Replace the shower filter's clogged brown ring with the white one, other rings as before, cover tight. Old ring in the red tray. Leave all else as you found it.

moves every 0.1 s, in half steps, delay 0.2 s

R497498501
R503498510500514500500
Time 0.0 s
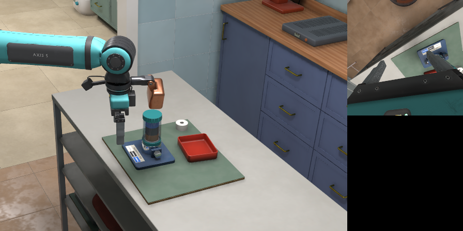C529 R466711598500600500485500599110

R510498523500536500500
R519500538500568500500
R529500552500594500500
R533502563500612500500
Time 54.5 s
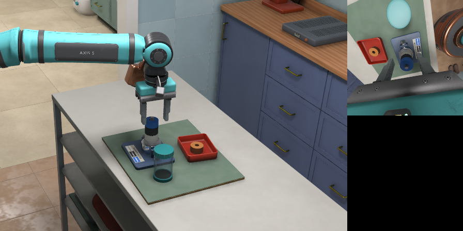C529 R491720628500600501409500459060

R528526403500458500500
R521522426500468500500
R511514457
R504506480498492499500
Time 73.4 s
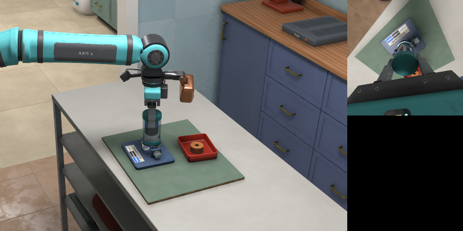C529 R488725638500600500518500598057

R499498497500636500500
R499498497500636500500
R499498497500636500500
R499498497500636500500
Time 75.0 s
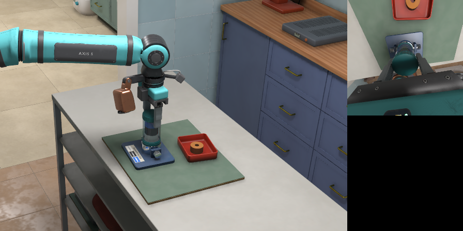C529 R488725638500600500549500413057

R498498499500428500500
R500498500500394500500
R499498502500372500500
R498498499500362500500
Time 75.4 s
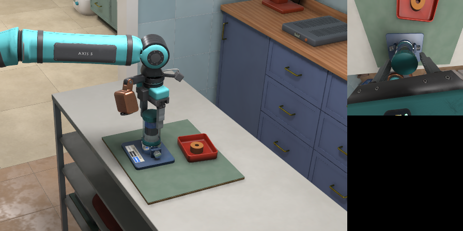C529 R488725637500600500569500428075

R496498499500360500500
R498498499501360498500
R498498499501360498500
R498498499501360498500
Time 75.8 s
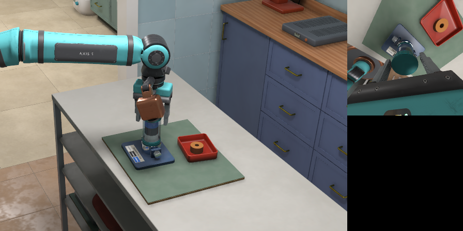C529 R488725637499600500600501490075

R498498499500360500500
R497496501500360500500
R497496501501360498500
R498496499501360498500
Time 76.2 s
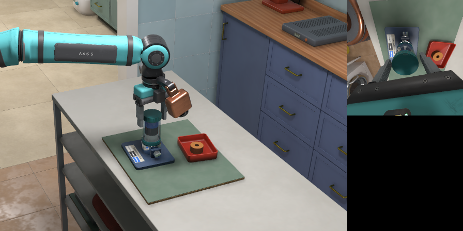C529 R488725637499600500567500574075

R496498499501360498500
R498498499500360500500
R498498499500360500500
R498498499500360500500
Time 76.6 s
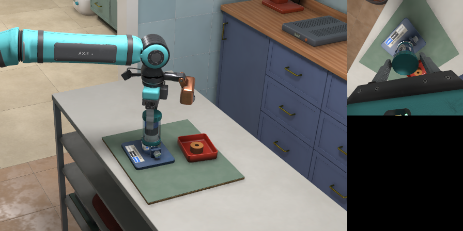C529 R488725638500600500490500599075

R498498499500360500500
R498498499500358500500
R498498499502358501500
R498498499502360501500
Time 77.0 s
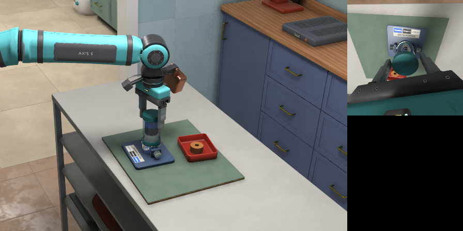C529 R488725637500600500426500567075

R498498499500364500500
R498498499500384500500
R498496499500412500477
hold
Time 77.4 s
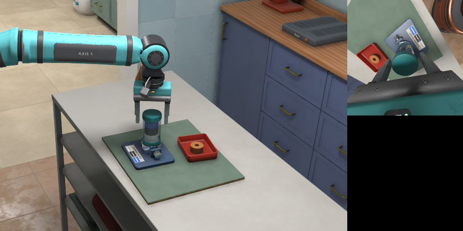C529 R488725637500600500402500481075

R498498499500488500500
R497498501500532500500
R497498501500570500500
R497498501500602500493
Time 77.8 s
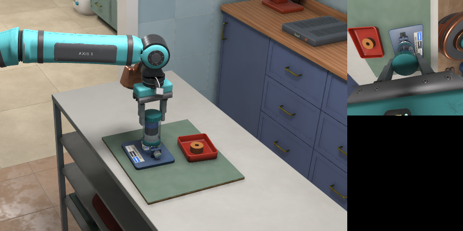C529 R488725637500600500410500456057

R498498499500622500504
R498498499500632500500
R498498499500634500500
R498498499500636500500
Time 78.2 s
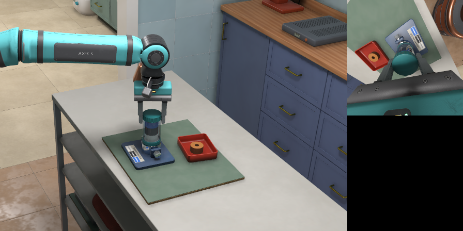C529 R488725637500600500401500514057

R498498499500636500500
R498498499500636500500
R498498499500634500500
R498498499500634500500
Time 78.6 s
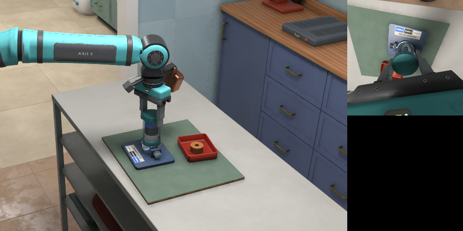C529 R488725638500600500441500581057

R498498499500636500500
R498500499500636500500
R498504499500636500500
R499508497500636500500
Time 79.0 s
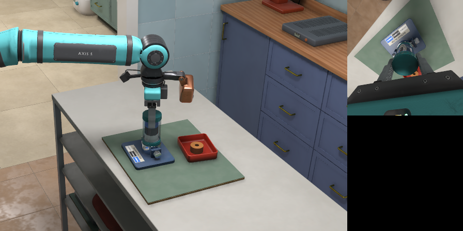C529 R488725638500600500507500600057

R499510497500636500500
R499510497500636500500
R499510497500634500500
R499510497500634500500
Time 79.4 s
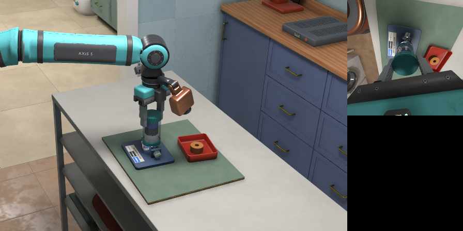C529 R488725638500600500577500564057

R499510497500628500500
R499510497500618500500
R499510497500600500500
R497510497500584500500
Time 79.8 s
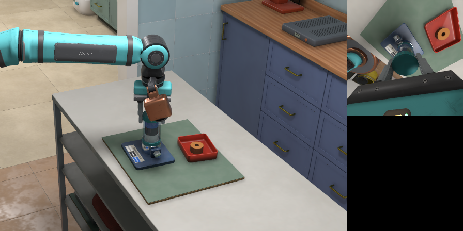C529 R488725638500600500598500482057

R497510497500562500500
hold
R498508499500524500500
hold
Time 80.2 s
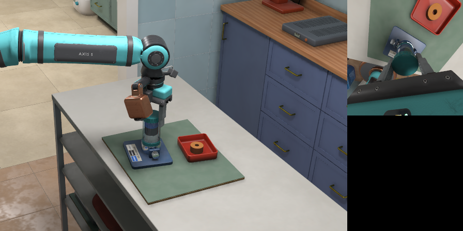C529 R488726637500600500582500443058

hold
R500508500500512500528
hold
hold
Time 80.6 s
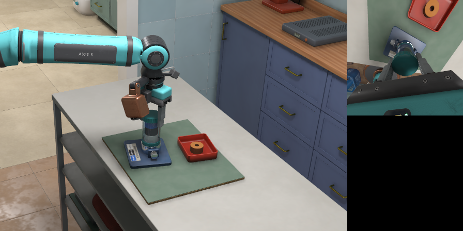C529 R488726637500600500581500441057

hold
hold
R496480499
R498456499
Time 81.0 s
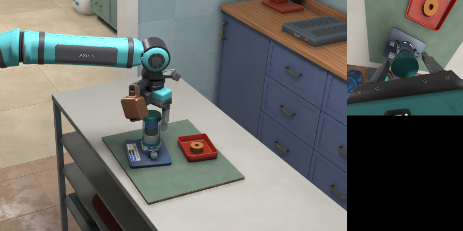C529 R488727637500600500578500437085

R498424499
R497398501
R497394501
R498408499
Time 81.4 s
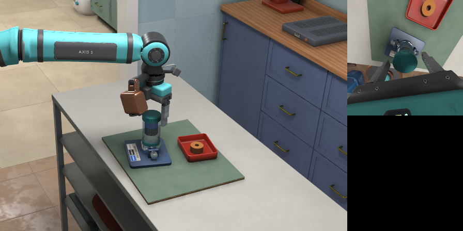C529 R488721637500600500578500437085

R498438499
R498466499
hold
hold
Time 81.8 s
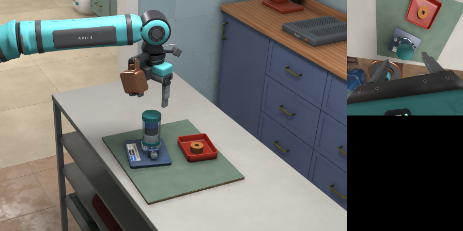C529 R488706638500600500578500437085

hold
hold
hold
hold
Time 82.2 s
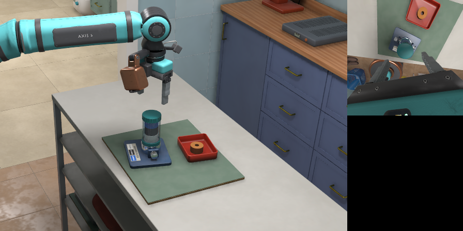C529 R488704638500600500578500437085

hold
hold
hold
hold
